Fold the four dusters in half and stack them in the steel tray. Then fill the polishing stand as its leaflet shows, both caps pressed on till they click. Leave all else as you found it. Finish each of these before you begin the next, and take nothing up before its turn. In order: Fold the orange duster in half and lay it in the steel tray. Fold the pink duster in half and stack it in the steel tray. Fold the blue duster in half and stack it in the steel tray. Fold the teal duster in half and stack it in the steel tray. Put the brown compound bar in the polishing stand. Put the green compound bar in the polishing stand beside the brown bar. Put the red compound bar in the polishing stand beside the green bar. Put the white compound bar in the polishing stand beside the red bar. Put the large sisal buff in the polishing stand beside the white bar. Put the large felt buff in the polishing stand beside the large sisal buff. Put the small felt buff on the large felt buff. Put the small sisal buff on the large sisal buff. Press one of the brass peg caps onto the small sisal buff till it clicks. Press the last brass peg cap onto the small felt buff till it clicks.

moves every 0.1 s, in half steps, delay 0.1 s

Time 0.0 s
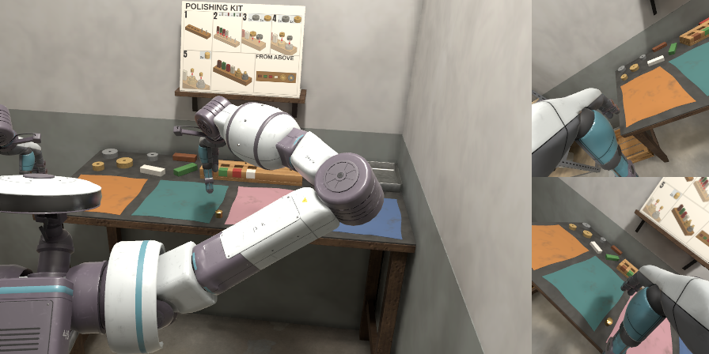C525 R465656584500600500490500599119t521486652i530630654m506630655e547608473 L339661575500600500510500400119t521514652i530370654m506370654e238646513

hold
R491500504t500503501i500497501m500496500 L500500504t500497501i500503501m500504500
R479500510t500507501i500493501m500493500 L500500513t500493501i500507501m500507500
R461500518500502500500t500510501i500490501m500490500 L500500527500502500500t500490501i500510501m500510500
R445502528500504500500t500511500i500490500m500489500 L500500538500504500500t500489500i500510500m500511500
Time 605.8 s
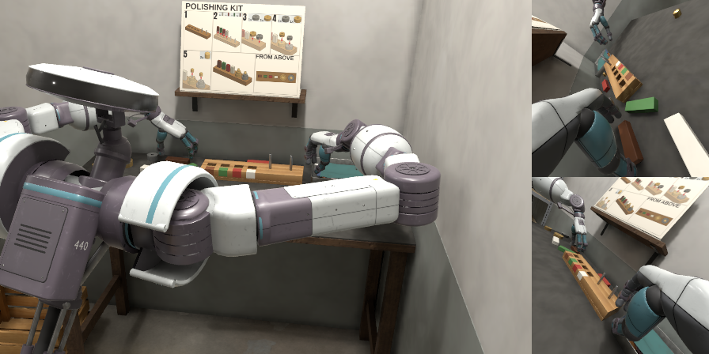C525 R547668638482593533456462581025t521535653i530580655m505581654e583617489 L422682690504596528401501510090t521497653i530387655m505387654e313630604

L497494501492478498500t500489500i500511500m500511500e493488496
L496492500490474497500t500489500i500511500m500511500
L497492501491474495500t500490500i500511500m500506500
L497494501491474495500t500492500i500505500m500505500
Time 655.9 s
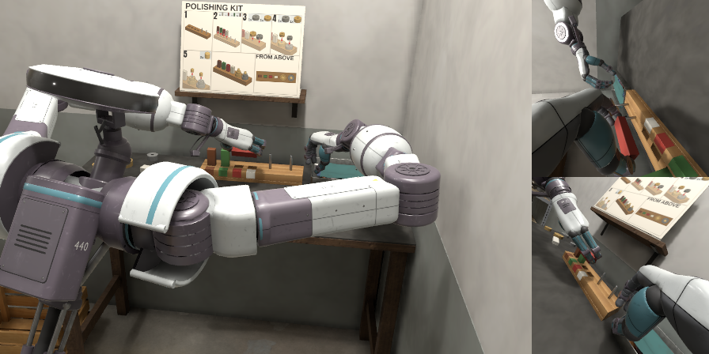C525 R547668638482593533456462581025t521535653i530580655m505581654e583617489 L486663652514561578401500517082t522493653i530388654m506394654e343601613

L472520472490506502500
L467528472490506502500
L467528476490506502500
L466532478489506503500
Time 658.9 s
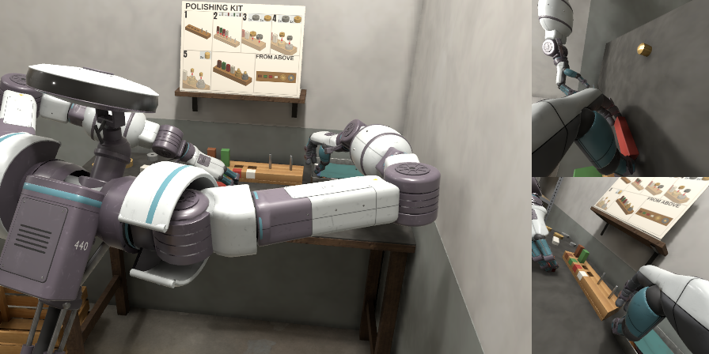C525 R547668638482593533456462581025t521535653i530580655m505581654e583617489 L466688638518577561404500528082t521493653i529388654m506394654e324606608

hold
hold
Lt500490500i500507500m501501500
Lt500497500i500502500m500501500
Lt500501500i500499500m500499500
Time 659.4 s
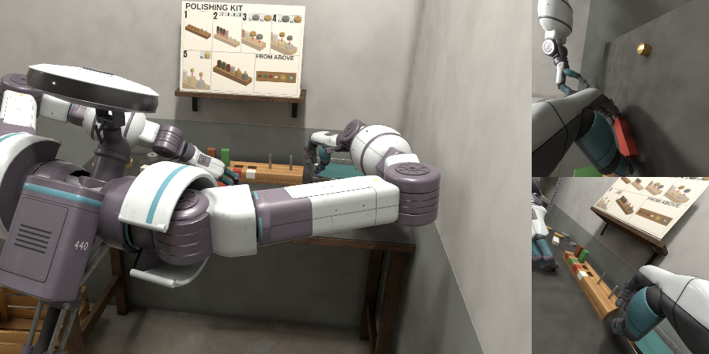C525 R547668638482593533456462581025t521535653i530580655m505581654e583617489 L466688638518577561404500528082t521493653i530387654m506394654e324606608

hold
Lt500501500m500498500
Lt500501500i500499500
Lt500503500i500497500m500496500
Lt500507500i500493500m500491500
Lt500508500i500492500m500490500
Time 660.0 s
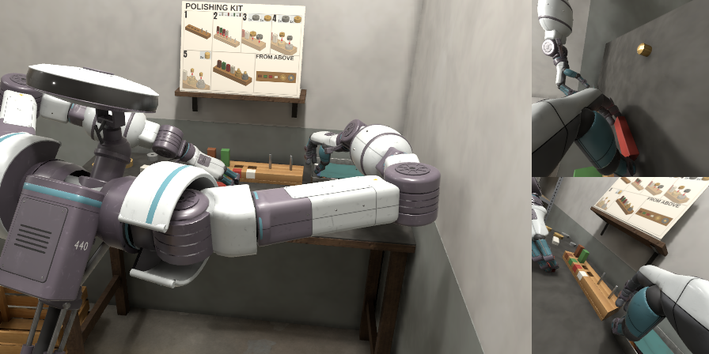C525 R547668638482593533456462581025t521535653i530580655m505581654e583617489 L466688638518577561404500528087t521496653i530385654m506391654e324606608

Li500496500m500492500
Lt500502500i500501500
hold
Li500502500
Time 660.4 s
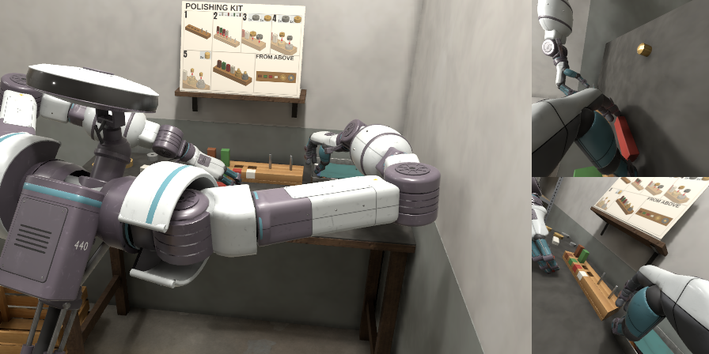C525 R547668638482593533456462581025t521535653i530580655m505581654e583617489 L466688638518577562404500528102t521503653i530380654m506381654e324606608

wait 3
L500492500
L501484498497498501500
L501480498495496502500
L501482498495496502500
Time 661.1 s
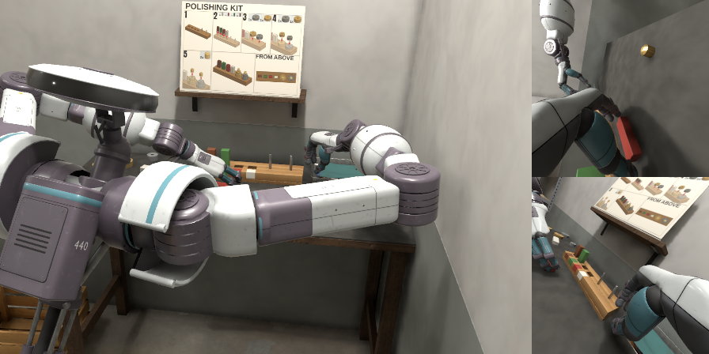C525 R547668638482593533456462581025t521535653i530580655m505581654e583617489 L466685637517578561404500528102t521503653i530381654m506381654e324605608

L500480500495496502500
L498482499
L498488499497498501500
hold
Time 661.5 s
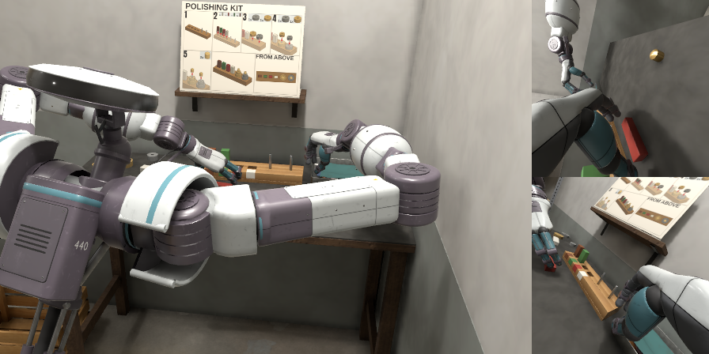C525 R547668638482593533456462581025t521535653i530580655m505581654e583617489 L466682637515580559403500525102t521503653i530381654m506381654e325601607

hold
hold
hold
L501500498498496499500t500497500i500503500m500502500
L501498498496492500500t500494500i500506500m500506500
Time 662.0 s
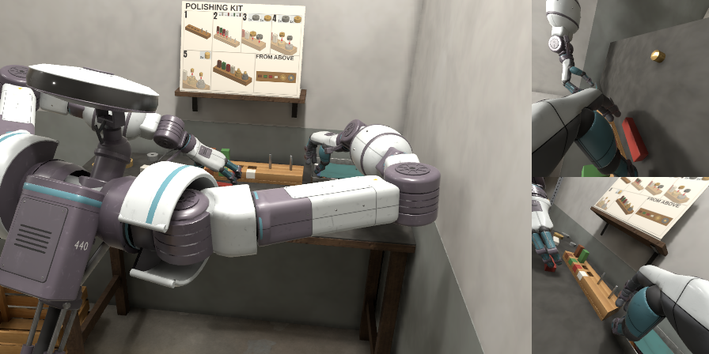C525 R547668638482593533456462581025t521535653i530580655m505581654e583617489 L466681637515580558403500525102t521503653i530381654m506381654e325600607

L500496500492488498500t500491500i500509500m500509500
L500492500490484497500t500490500i500510500m500510500
L500492500487480498500t500489500i500511500m500511500
L500492500485478499500t500488500i500511500m500511500e510494503
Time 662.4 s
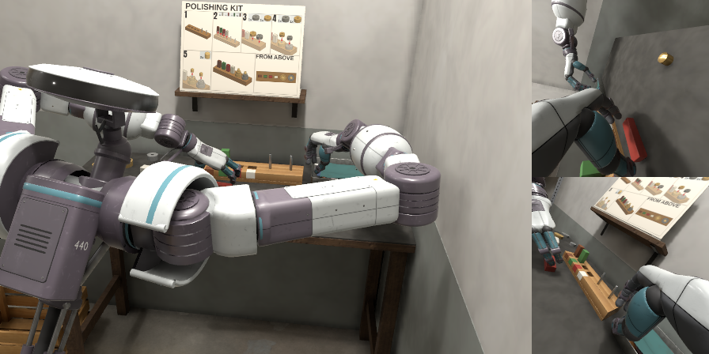C525 R547668638482593533456462581025t521535653i530580655m505581654e583617489 L466681637511583555401502516084t521495653i530390654m506389654e325601608

L500494500483476498500t500489500i500511500m500511500e510494503
L500494500486476497500t500490500i500511500m500511500
L498496499486476497500t500492500i500505500m500505500
L497494501485476499500t500498500i500504500m500504500
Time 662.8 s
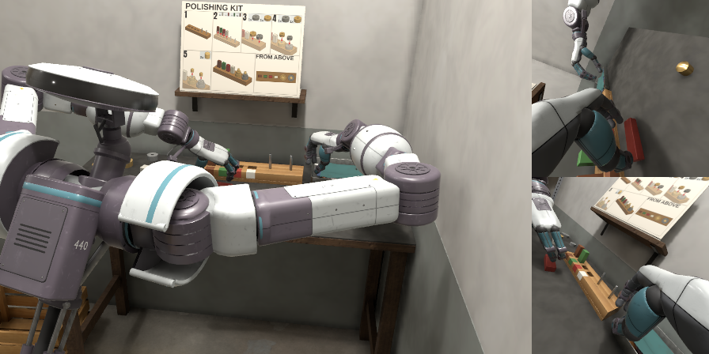C525 R547668638482593533456462581025t521535653i530580655m505581654e583617489 L465680636503589546400504498057t522481653i529404654m506403654e327601608

L499494502485476499500t500498500m500502500
L499496502485476499500t500500499m500501500
L498496504484476496500t500495500i500504500m500502500e506492501
L498496504484476496500t500499500i501500500m500501500
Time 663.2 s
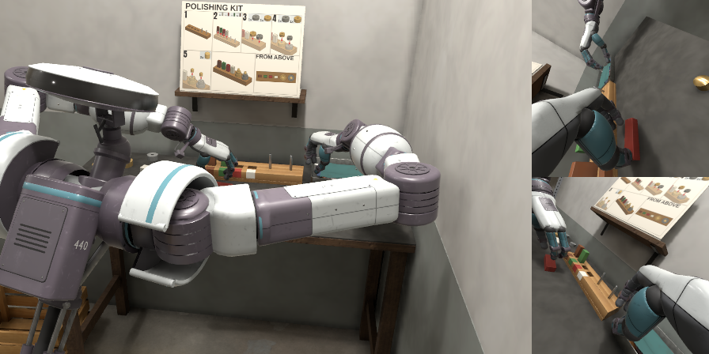C525 R547668638482593533456462581025t521535653i530580655m505581654e583617489 L464679636497593535402504480050t522477653i529408654m506407654e329601609

L498496504485476499500t500497500i500502500
L499498502485478499500t500501500i500498500
L498500504485478499500
L495500504486476497500
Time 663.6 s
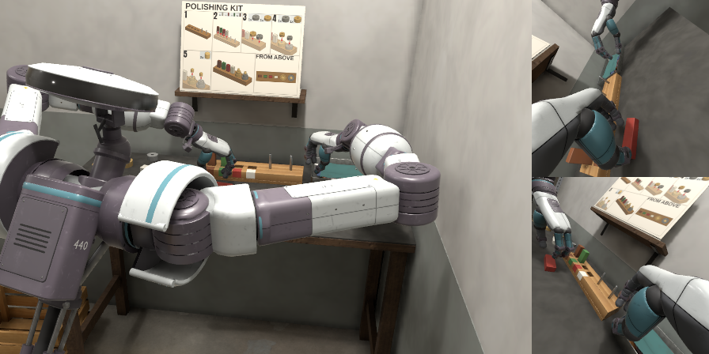C525 R547668638482593533456462581025t521535653i530580655m505581654e583617489 L464678636493597523407502463046t522475653i530409654m506408654e330600609

L496498503488476494500
L496498503491476491500
L494500504492476489500
L494502504492474489500e492508498
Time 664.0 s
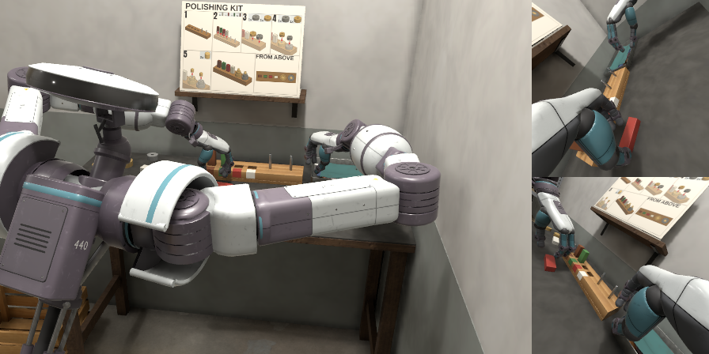C525 R547668638482593533456462581025t521535653i530580655m505581654e583617489 L463678637494599512416502446048t522476653i530408654m506408654e330602610

L495504504492474489500
L495504504492476489500
L495502506490476488500
L495502506490476488500
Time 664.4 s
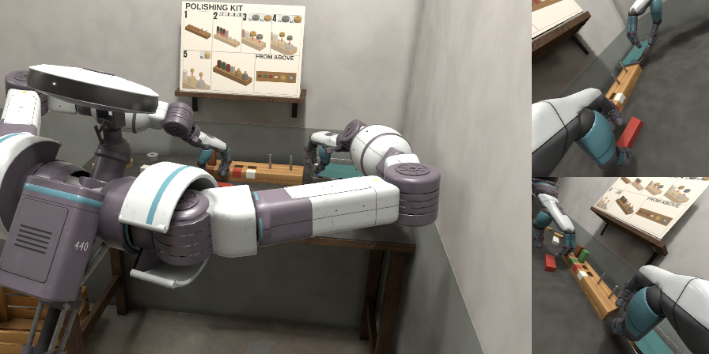C525 R547668638482593533456462581025t521535653i530580655m505581654e583617489 L462679637501600505428504431048t522476653i530408654m506408654e328605609

L495504504491476491500
L495506504491476491500e494506499
L495506506492474489500
L495506506492474489500
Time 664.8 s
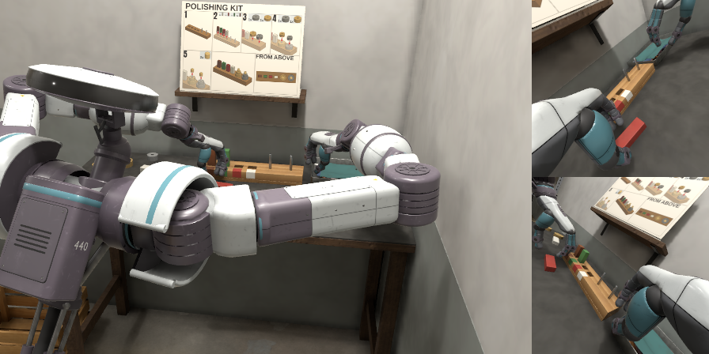C525 R547668638482593533456462581025t521535653i530580655m505581654e583617489 L462680638508600498442504419048t522476653i530408654m506408654e327607609

L493508505492476489500
L494508508492476489500
L495508506492478489500
L495506504493482492500e500508500
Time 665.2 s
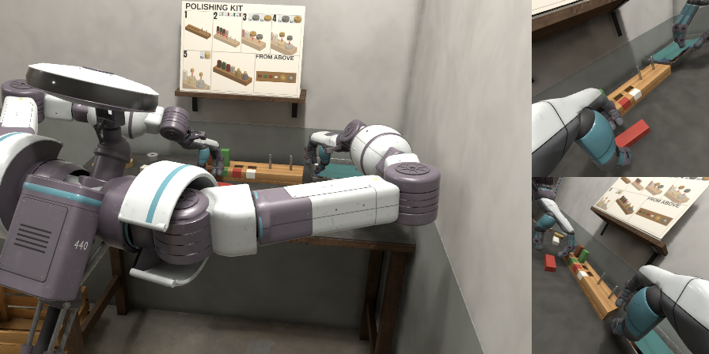C525 R547668638482593533456462581025t521535653i530580655m505581654e583617489 L461681639517598494459502409048t522476653i530408654m506408654e325611609

L496504503496486495500
L498502504497490496500
L499502502499494497500
hold
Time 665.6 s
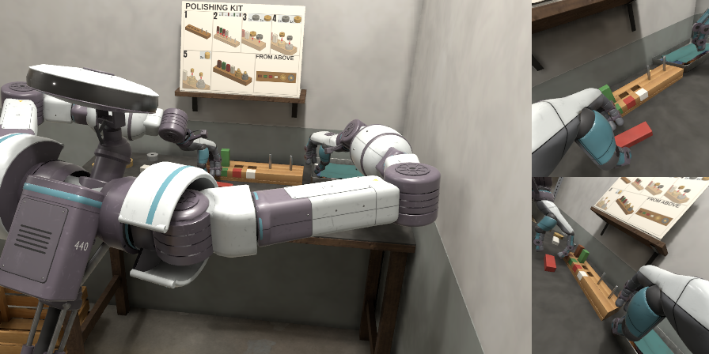C525 R547668638482593533456462581025t521535653i530580655m505581654e583617489 L460682640523597493469500405048t522476653i530408654m506408654e324612609

hold
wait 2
L502504501
L502508501
L500510500
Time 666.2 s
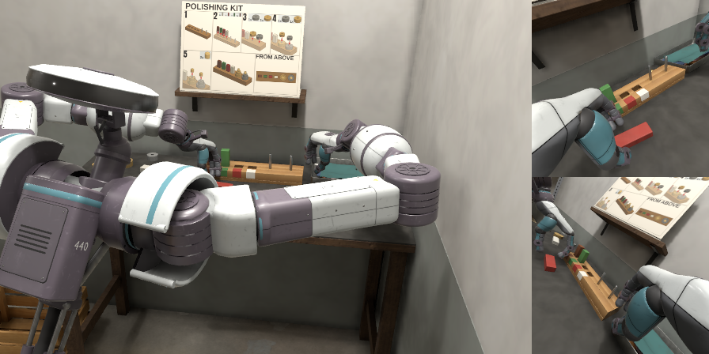C525 R547668638482593533456462581025t521535653i530580655m505581654e583617489 L460682640523597493470500405048t522476653i530408654m506408654e324613609

L500510500500498500500
L501510503
L501512503
L502512501
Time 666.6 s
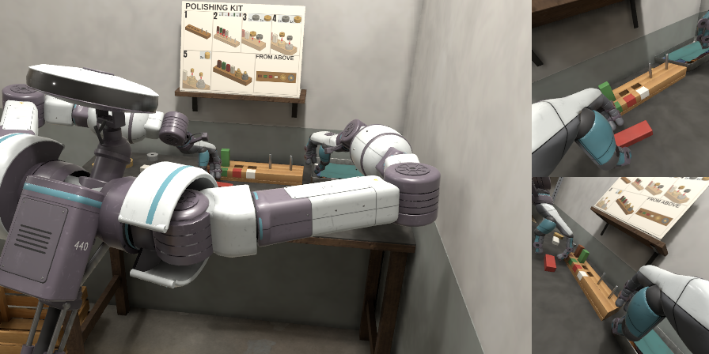C525 R547668638482593533456462581025t521535653i530580655m505581654e583617489 L460684641523597493471500404048t522476653i530408654m506408654e325614609

L500512500500498500500
L500512500e502498501
L500510500
L502506501
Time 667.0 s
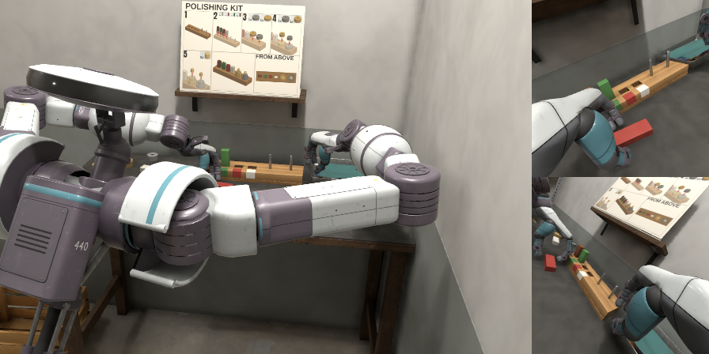C525 R547668638482593533456462581025t521535653i530580655m505581654e583617489 L460687641523597493472500404048t522476653i530408654m506408654e325615610

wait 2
Lm500499500
hold
Lt500499500i500501500m500501500
Lt500496500i500505500m500505500
Lt500492500i500508500m500508500
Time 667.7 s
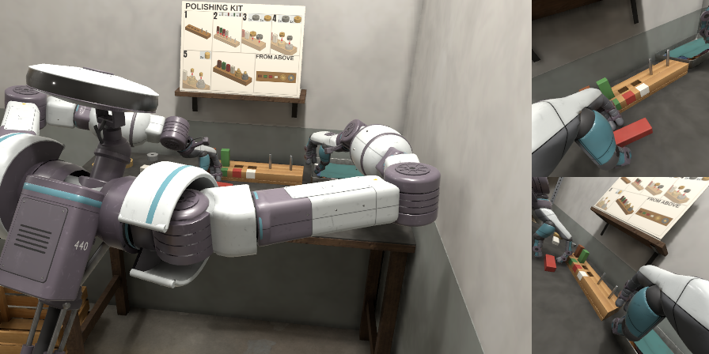C525 R547668638482593533456462581025t521535653i530580655m505581654e583617489 L461688641523597493472500404048t522476653i530408654m506408654e326615610

Lt500490500i500510500m500510500
Lt500490500i500511500m500511500
Lt500491500i500511500m500510500
Lt500501500i500501500m500499500
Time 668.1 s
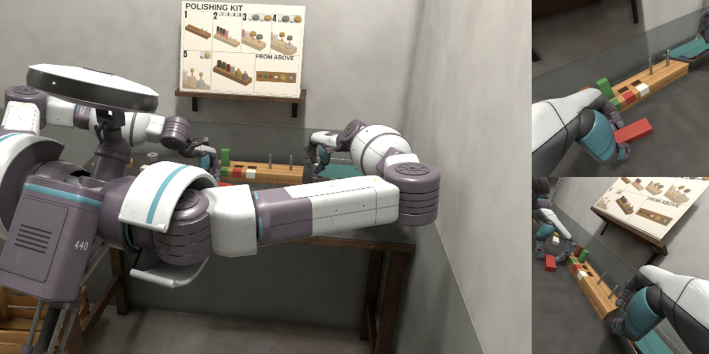C525 R547668638482593533456462581025t521535653i530580655m505581654e583617489 L461688641523597493472500404028t522466653i530418655m506418655e326615610

Lt500495498i500502498m500500499
Lt501487496i500506497m500502498
Lt501482495i500511497m500505498
hold
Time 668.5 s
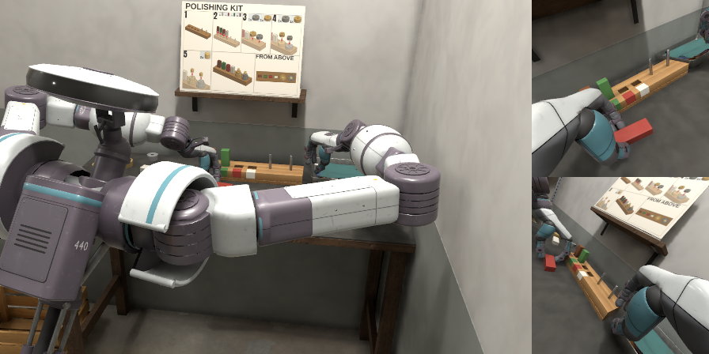C525 R547668638482593533456462581025t521535653i530580655m505581654e583617489 L461688641523597493472500404026t522466653i530419654m506419654e326615610

Lt501483496i500512497m500507498
hold
hold
hold
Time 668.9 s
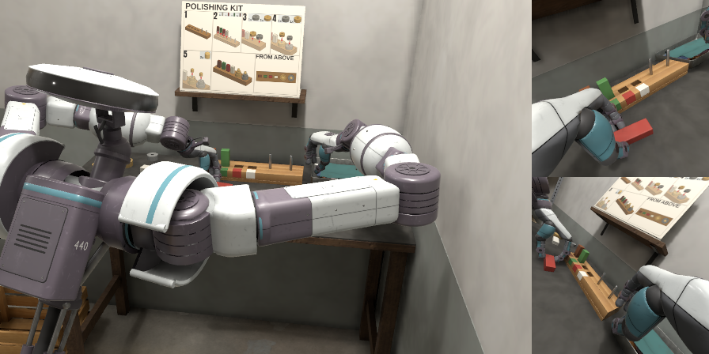C525 R547668638482593533456462581025t521535653i530580655m505581654e583617489 L461688641523597493472500404025t521465653i530420654m506420654e326615610

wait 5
L501492498501502503500
L502482496502504505500
L505468496503506508500
L505462494503510513500
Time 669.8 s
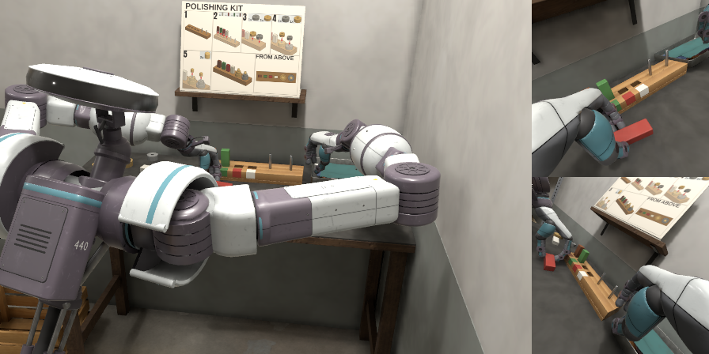C525 R547668638482593533456462581025t521535653i530580655m505581654e583617489 L461686641521597494470500404025t521465653i530420654m506420654e326614610

L507458495504514513500
L510462494505516516500e523458503
L511468497509516518500
L512474499513518518500
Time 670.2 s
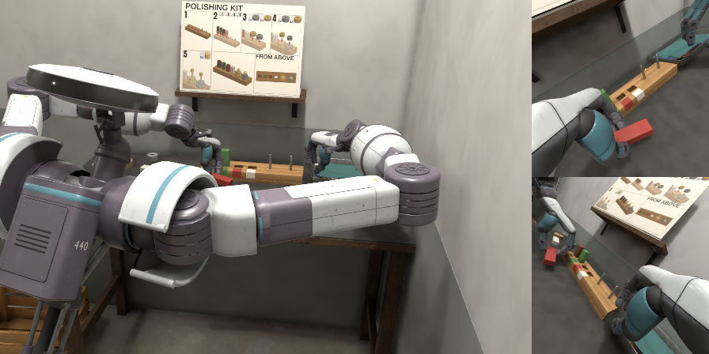C525 R547668638482593533456462581025t521535653i530580655m505581654e583617489 L462678639511599495462500408025t521465653i530420654m506420654e330607610

L512482499514520516500
L511482501514520516500
L511482501513518518500t503483496
L512484499513518518500
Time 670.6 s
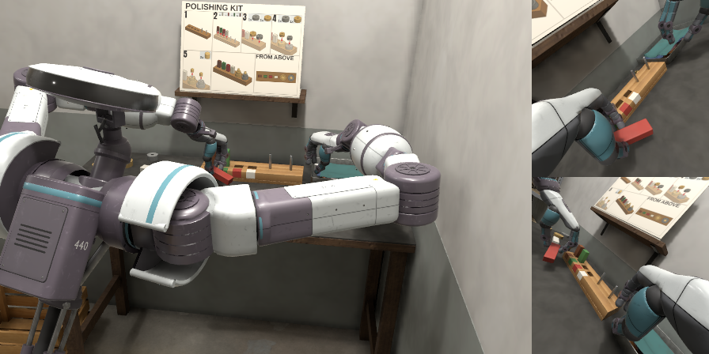C525 R547668638482593533456462581025t521535653i530580655m505581654e583617489 L463674640498600505449504414025t521465653i530420654m506420654e335601611

L513486502514520516500e522472500
L513488502514520516500
L512488504513520518500
L512490504513520518500
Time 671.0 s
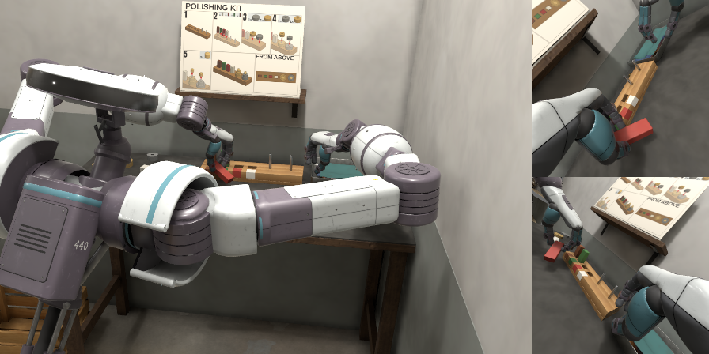C525 R547668638482593533456462581025t521535653i530580655m505581654e583617489 L466671641487598517436505423025t522465653i530420654m506420654e341596611

L512492504514518516500
L512492504514518516500
L512490504514520516500
L512490504514520516500e521478498
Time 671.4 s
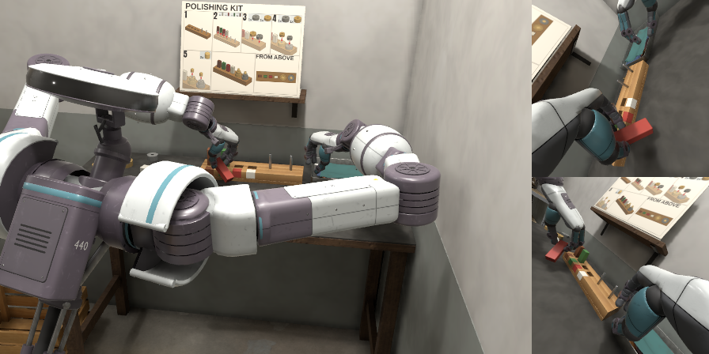C525 R547668638482593533456462581025t521535653i530580655m505581654e583617489 L468669642478593529425503434025t522465653i530420654m506420654e346592612

L512492504514518516500e526478498
L512492504515518514500e520478497
L510492503519518512500e513486497
L510494503520518508500t501482495e510492498
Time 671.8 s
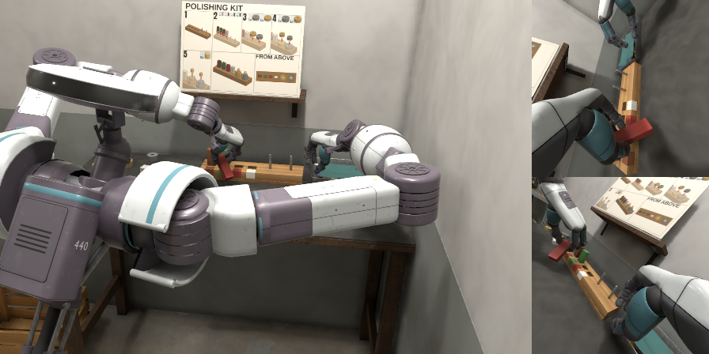C525 R547668638482593533456462581025t521535653i530580655m505581654e583617489 L470667644472586543416501445025t522465653i530420654m506420654e351588611

L512494504520518508500
L511494505520518508500
L511494505521518506500
L510494507521520506500
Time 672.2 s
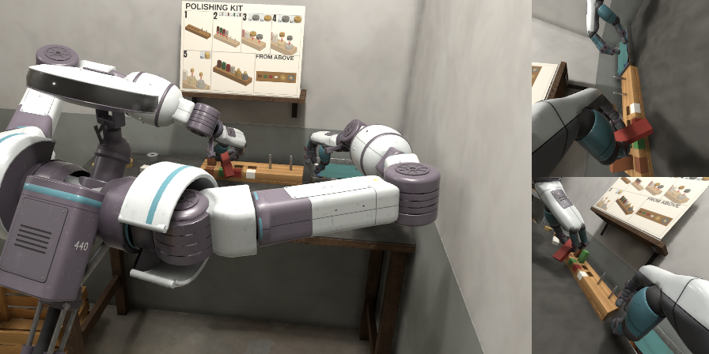C525 R547668638482593533456462581025t521535653i530580655m505581654e583617489 L472665645474576559410502457025t522465653i530420654m506420654e353586611

L510496507522520509500
L511496510522518509500
L512496508521518506500e507496499
L511498510521518506500
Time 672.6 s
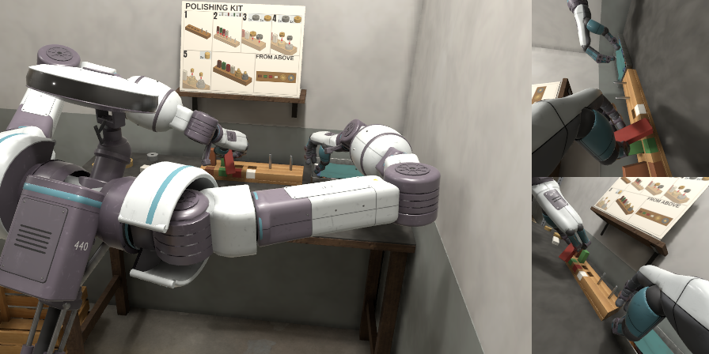C525 R547668638482593533456462581025t521535653i530580655m505581654e583617489 L475663647480564574404503471025t522465653i530420654m506420654e354586611

L510500512522518509500
L509504514520518508500
L511502514521520506500
L510502516522520505500e483530507
